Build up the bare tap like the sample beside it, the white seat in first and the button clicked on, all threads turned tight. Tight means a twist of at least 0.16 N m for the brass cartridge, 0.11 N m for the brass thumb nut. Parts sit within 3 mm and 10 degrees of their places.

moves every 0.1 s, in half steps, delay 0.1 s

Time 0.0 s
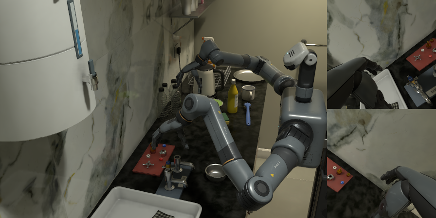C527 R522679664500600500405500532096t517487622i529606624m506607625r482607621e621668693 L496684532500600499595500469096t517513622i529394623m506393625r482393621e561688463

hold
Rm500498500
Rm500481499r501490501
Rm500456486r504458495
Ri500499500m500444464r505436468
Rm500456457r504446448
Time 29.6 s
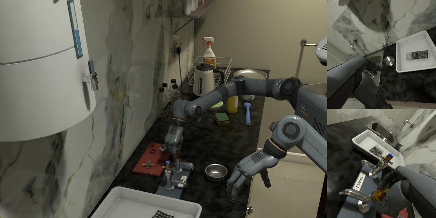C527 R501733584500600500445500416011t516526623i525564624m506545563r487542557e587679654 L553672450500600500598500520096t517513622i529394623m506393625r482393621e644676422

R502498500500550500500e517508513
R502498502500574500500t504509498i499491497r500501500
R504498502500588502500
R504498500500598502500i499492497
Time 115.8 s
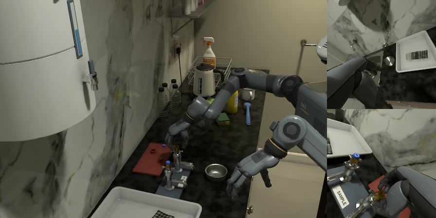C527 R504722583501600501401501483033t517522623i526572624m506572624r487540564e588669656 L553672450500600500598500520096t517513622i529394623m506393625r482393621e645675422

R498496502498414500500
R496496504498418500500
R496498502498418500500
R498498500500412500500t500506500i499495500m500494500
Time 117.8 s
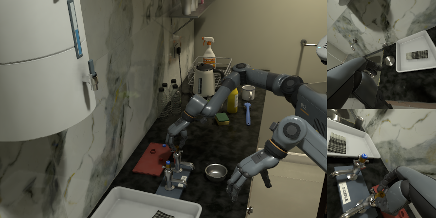C527 R503721583501600501402501480012t517535622i525563624m506564624r487541557e588665656 L553672450500600500598500520096t517513622i529394623m506393625r482393621e645675422

R498500500500600500500t501514495r500501499
R498500502500596500500m500491497
R500500502502572500500t501514495i500493498m500492497
R500500502502542500500
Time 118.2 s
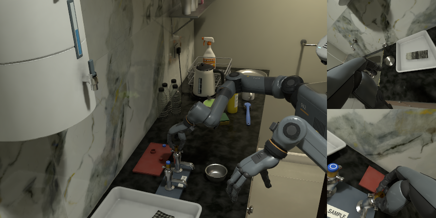C527 R503721583500600499414501552013t517534622i525563624m506564624r486542556e578672645 L553672450500600500598500520096t517513622i529394623m506393625r482393621e645675422

R502500504500520500500t502514495i500494498
R502500504t502513496m500493497
hold
hold
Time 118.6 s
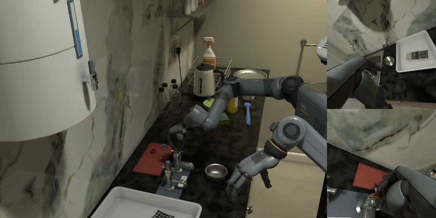C527 R503721583500600500426500567013t517534622i525563624m506563624r486542556e575674641 L553672450500600500598500520096t517513622i529394623m506393625r482393621e645675422

R500500502500500500500
hold
Rt503516495i499492498m500491497
hold
Ri499493498m500492497
R502500502t501508498i500497499m500496499
R502500504500500500500t499500500i500501500m500501500
Rt500499500i500501500m500501500
R502500504500502500500t500498500i500502500m500502500
R502502502500478500500i500502500m500502500
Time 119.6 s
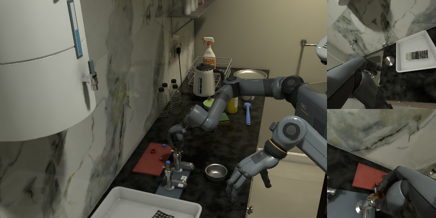C527 R503721583500600500427500568016t516532623i525564624m506564624r486542556e575674641 L553672450500600500598500520096t517513622i529394623m506393625r482393621e645675422

R502502502500438498500t500497500i500503500m500504500
R502500504500414498500t500491500i501507500m500506500r500499504
R502498504500408500500m500506500r500499505e549470561
R502498500498404500500r500499505
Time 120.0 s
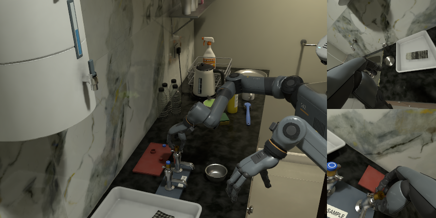C527 R503722584501600501407501536023t517528623i525568624m506568624r487542557e581672649 L553672450500600500598500520096t517513622i529394623m506393625r482393621e645675422

R502498500498406500500r500499506
R500498500498408502500t500499501m500501501r500499505
R500498502498408500500r500499504
R498496502498412500500r500500502
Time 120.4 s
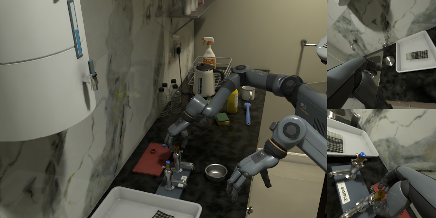C527 R503722584501600501406501467034t516522623i526572624m506572624r487540564e589666657 L553672450500600500598500520096t517513622i529394623m506393625r482393621e645675422

R496496500498416500500
R498498498498430500500r500500501
hold
R500498500498496500500e498490500
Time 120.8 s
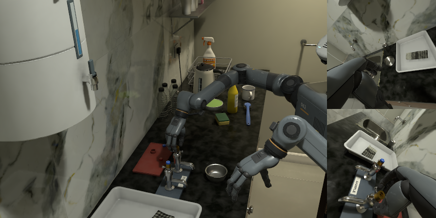C527 R503722584501600501442501419034t516521624i526572624m506572625r487540566e588664656 L553672450500600500598500520096t517513622i529394623m506393625r482393621e645675422

Re502490502
R502498500500504502500
hold
R500500500500500500500
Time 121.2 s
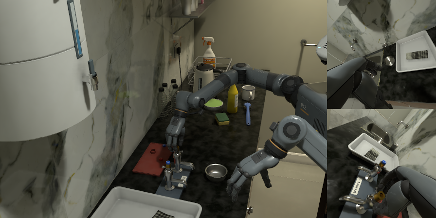C527 R503721584500600500443500418034t516521624i526572624m506572625r487540567e588663656 L554672450500600500598500520096t517513622i529394623m506393625r482393621e645675422

hold
hold
R498502502500502500500t500505500i500497501m500495500
Rt500511500i499492501m500490500
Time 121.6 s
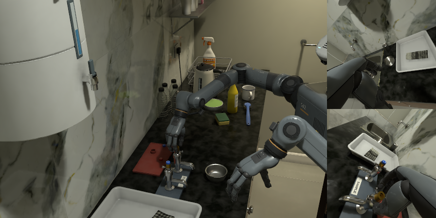C527 R503721584500600500443500418034t516521624i526572624m506572625r487540567e588663656 L553672450500600500598500520096t517513622i529394623m506393625r482393621e645675422

R500502500500502500500t500513500i499489500m500487500
R500500500500502500500t500503499i500495499m500497499
R500500500500502500500t501508498i500495499m500496498r500500499
R500500502500502500500t502516494i499492497m500492496r500500497
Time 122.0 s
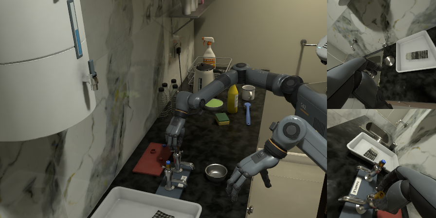C527 R503722584500600500441500419016t516531624i525565625m506563625r487540567e588663656 L553672450500600500598500520096t517513622i529394623m506393625r482393621e645675422

R500498502500502500500t502519493i499490497m500491496
R500498500500506500500t502517494r500500497
R500498500500516500500i499490497m500491497r500500497
R500496500500528500500m500491497r500500497
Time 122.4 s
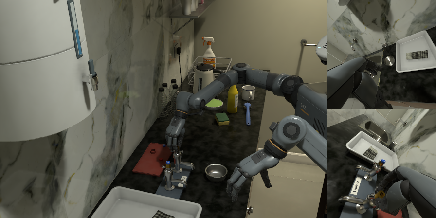C527 R503722584501600500439500421012t517534623i525564624m506562624r487540564e588663657 L553672450500600500598500520096t517513622i529394623m506393625r482393621e645675422

R500496500500532500500r500500497
R500498500500532502500r500500497
R500498500500534502500
R500498500500534500500t503520493i499490497m500489495r500501497
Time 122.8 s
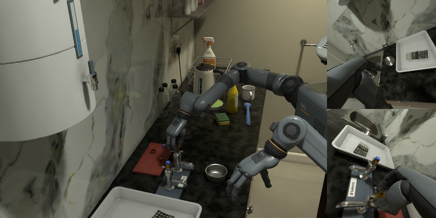C527 R503722584500600500423500436012t516534623i525563624m506562624r487540560e589663658 L553672450500600500598500520096t517513622i529394623m506393625r482393621e645675422

R500498500500534500500t504522491i499488496m500488494
R500498502500534500500t505525490i499487496m500487494
R500498502500534500500r500501499
R498496502500534500500r500502499
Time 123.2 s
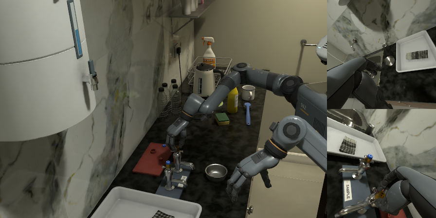C527 R503722584500600500409500458012t515534623i525562624m506562624r487541557e590664658 L553672450500600500598500520096t517513622i529394623m506393625r482393621e645675422

R500496502500534500500
R500498502500534500500
R500498502502524500500t507523491i499489496
R500498502502516500500
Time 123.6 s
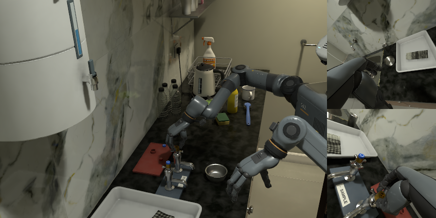C527 R503722583500600500402500482012t513534623i525562624m506562624r486543556e588666656 L553672450500600500598500520096t517513622i529394623m506393625r482393621e645675422

R500498502500512500500
R500498504500512500500t509522491m500488494
R500498504500512500500
R500498502500512500500
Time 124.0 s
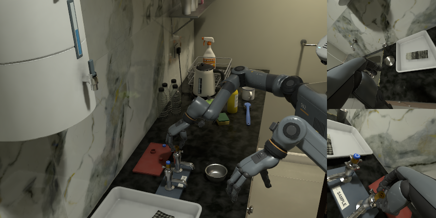C527 R503722583500600500400500492012t513534623i525562624m506562624r486543556e587667655 L553672450500600500598500520096t517513622i529394623m506393625r482393621e645675422

R500498502500512500500
R500500502500496500500
R500498502500492500500
R502498502t508524491m500489495
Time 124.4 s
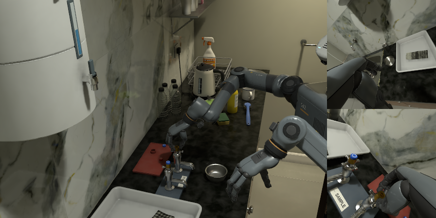C527 R503722583500600500400500496012t515533623i525562624m506561624r486543556e587668655 L553672450500600500598500520096t517513622i529394623m506393625r482393621e645675422

hold
hold
Rt508525490i499487495
Re502528498
R500498500e504546498
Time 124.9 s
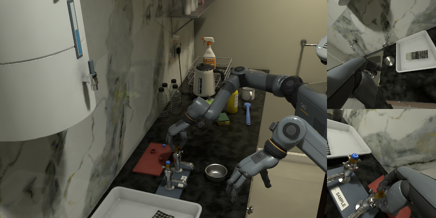C527 R503722584500600500400500494012t516533623i525563624m506561624r486543556e587668655 L553672450500600500598500520096t517513622i529394623m506393625r482393621e645675422

Re504554494
Re505558492
Re507562487
Re507558485
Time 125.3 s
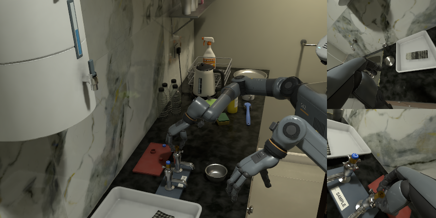C527 R503722584500600500400500494012t516533623i525563624m506561624r486543556e588679654 L553672450500600500598500520096t517513622i529394623m506393625r482393621e645675422

Re503536488
hold
hold
hold
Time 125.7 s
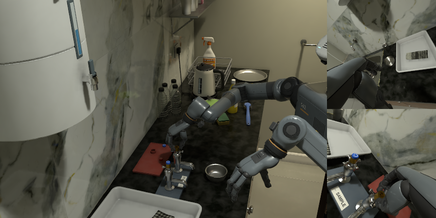C527 R503722584500600500400500494012t516533623i525563624m506561624r486543556e589687652 L553672450500600500598500520096t517513622i529394623m506393625r482393621e645675422

R500498500500500500500t504513496i499493498m500494498
Rt500501500i500499500m500499500
Rt500499500i500501500m500501500
R502498502502502500500t500499500i500502500m500502500
R502490502t501499500i500502500
R498480506500502500500t501498500i500502500m500502500
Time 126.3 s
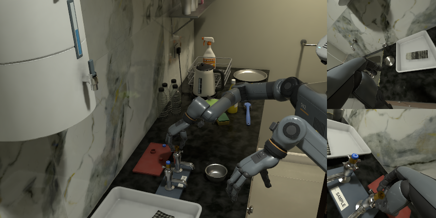C527 R503722584500600500400500494016t515531623i525565624m506563624r486543556e589687652 L553672450500600500598500520096t517513622i529394623m506393625r482393621e645675422

R493474521500504500500t501493500i501506500m500506500r500498504
R489476541500506500500t501495500i500503500m500503500r500498506
R483492563500508500500t501496500i500503500m500503500r500497507
R476510580500508500500i500499500m500501500r500499506
